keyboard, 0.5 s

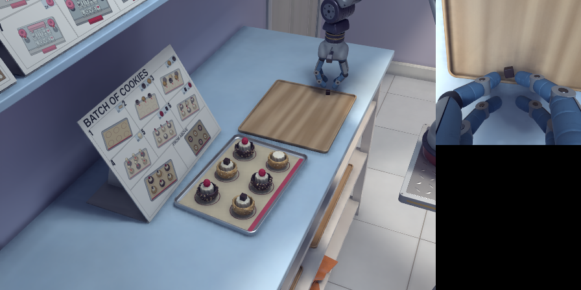R 331 841 1440, 0 100 0, -95 0 31, 17, tips 18 -17 146, 18 16 147, -18 17 147, -18 -17 147. Camera 1743, -3 60 80, 100 5 0

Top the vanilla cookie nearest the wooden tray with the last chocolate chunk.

> a1 f18 x17 thumb 0 5 0 index 0 -6 0 middle 0 -5 0 ring 0 6 0
